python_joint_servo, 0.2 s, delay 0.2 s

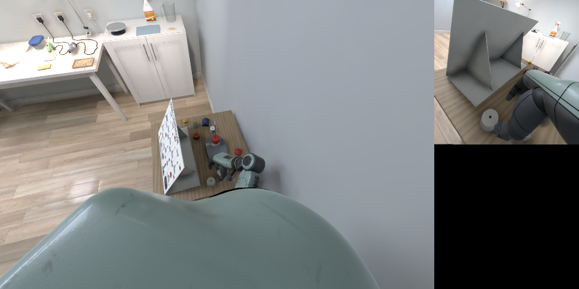R joints -14 -7 120 43 -101 -36, 333 227 838, -34 13 -93, 34 94 1, 39, tips 19 16 149, 19 96 150, 8 52 89, -13 48 80. Torso joints 643. Base. Head 35 58. Camera 86 40 1609, 44 30 -85, 57 -82 0
arm.servo_j([-0.241, -0.129, 2.091, 0.746, -1.765, -0.629])
arm.gripper.move(0.039)
arm.move_thumb(0.019, 0.016, 0.149)
arm.move_index(0.019, 0.096, 0.150)
arm.move_middle(0.008, 0.052, 0.089)
arm.move_ring(-0.013, 0.048, 0.080)
torso.move(0.643)
base.move(0.000, 0.000, 0.000)
head.move(0.610, 1.011)

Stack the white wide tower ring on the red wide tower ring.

arm.servo_j([-0.250, -0.129, 2.078, 0.767, -1.813, -0.678])
arm.move_thumb(0.019, 0.017, 0.149)
arm.move_ring(-0.013, 0.048, 0.079)
head.move(0.609, 1.011)
